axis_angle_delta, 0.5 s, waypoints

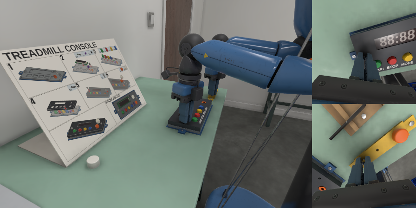R 307 -178 28, 0 0 -100, -50 -86 0, 9. L 348 152 41, 0 0 -100, -45 -90 0, 9. Base. Camera 223 675 328, 37 -83 -41, -91 -41 2

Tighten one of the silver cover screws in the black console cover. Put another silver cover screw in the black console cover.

right position: 1.6 4.5 5.8; rotation: 0.00 -0.02 1.00 19.2; gripper: 0.0
left position: 0.0 0.0 0.0; rotation: 0.14 -0.98 0.12 0.1; gripper: 0.0
base: 0.0 0.0 0.0
